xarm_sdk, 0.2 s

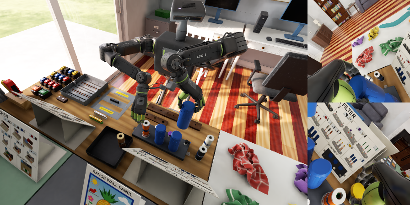R 508 3 215, 0 -1 -100, 95 32 0, 33, tips 15 22 125, 21 68 126, 4 70 126, -12 63 122, -28 65 109. L 488 221 401, 1 -1 -100, 23 -97 1, 51, tips 15 -14 124, 21 -79 125, 4 -81 125, -13 -73 121, -27 -76 109. Base. Camera 964 266 891, -63 -28 -72, -45 89 5
right.set_servo_cartesian([507.8, 3.0, 214.5, -180.0, 0.3, 108.4])
right.set_gripper_position(288)
right.move_thumb(15.2, 21.8, 124.6)
right.move_index(21.0, 68.4, 125.6)
right.move_middle(4.2, 70.3, 125.6)
right.move_ring(-12.3, 63.1, 121.5)
right.move_little(-27.9, 65.5, 109.1)
left.set_servo_cartesian([488.5, 221.4, 401.2, 179.5, -0.3, 13.2])
left.set_gripper_position(455)
left.move_thumb(15.2, -13.7, 124.3)
left.move_index(20.6, -79.1, 125.2)
left.move_middle(4.4, -81.1, 125.5)
left.move_ring(-13.1, -73.1, 121.5)
left.move_little(-27.4, -75.8, 109.4)
base.move(0.0, 0.0, 0.0)

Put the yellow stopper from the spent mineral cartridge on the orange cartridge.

right.set_servo_cartesian([488.2, 19.0, 217.5, -179.7, -0.1, 108.9])
right.set_gripper_position(155)
right.move_thumb(15.2, 24.1, 124.3)
right.move_index(20.7, 66.3, 125.3)
right.move_middle(4.6, 68.5, 125.2)
right.move_ring(-12.3, 63.0, 121.6)
right.move_little(-27.8, 65.4, 109.1)
left.set_servo_cartesian([488.4, 221.7, 401.5, 179.5, -0.4, 13.2])
left.set_gripper_position(321)
left.move_thumb(17.9, -52.7, 113.3)
left.move_index(19.3, -57.1, 120.3)
left.move_middle(5.4, -67.2, 122.4)
left.move_ring(-11.7, -69.8, 120.7)
left.move_little(-27.3, -75.6, 109.4)
base.move(0.0, -0.1, 0.0)
